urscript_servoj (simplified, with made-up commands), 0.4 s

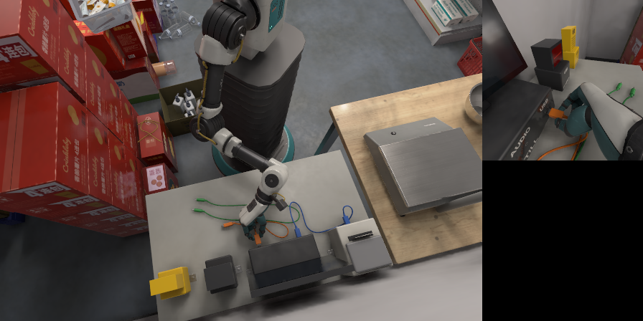R joints -3 30 95 -23 -90 142, 377 -554 899, 51 -38 -77, -60 -80 0, 5, tips 14 32 124, 16 59 125, 7 45 63, -10 43 56, -22 42 51. Torso joints 408. Base. Camera 412 -649 1844, -23 29 -93, 82 58 -3
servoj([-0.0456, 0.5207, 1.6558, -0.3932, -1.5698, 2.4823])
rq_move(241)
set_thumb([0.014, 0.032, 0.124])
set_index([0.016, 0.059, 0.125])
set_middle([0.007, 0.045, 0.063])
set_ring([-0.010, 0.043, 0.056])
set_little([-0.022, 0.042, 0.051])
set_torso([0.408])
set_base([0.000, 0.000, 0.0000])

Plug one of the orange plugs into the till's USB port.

servoj([-0.0235, 0.5266, 1.6329, -0.3772, -1.5656, 2.4833])
rq_move(255)
set_thumb([0.019, 0.055, 0.116])
set_index([0.021, 0.035, 0.114])
set_ring([-0.011, 0.043, 0.055])
set_little([-0.021, 0.041, 0.052])
set_base([0.000, 0.000, 0.0003])
